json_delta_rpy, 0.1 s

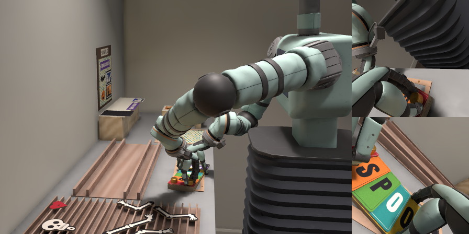R 358 -21 8, 2 0 -100, 99 -16 2, 81, tips 12 -8 104, 18 86 105, 3 86 105. L 362 117 32, 0 0 -100, 56 83 0, 14, tips 13 -25 104, 20 -53 105, 6 -52 105. Base. Camera 317 1202 505, 8 -97 -25, -100 -9 2

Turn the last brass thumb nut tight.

{"right": {"position": {"x": 0.0, "y": -0.4, "z": 0.0}, "grip": 0.82, "thumb": {"thumb_x": 1.4, "thumb_y": -0.2, "thumb_z": -0.1}, "index": {"index_x": -1.4, "index_y": 0.7, "index_z": 0.1}}, "left": {"position": {"x": 0.2, "y": -0.5, "z": -0.5}, "rotation": {"roll": -0.1, "pitch": 0.1, "yaw": -11.5}, "grip": 0.01}}
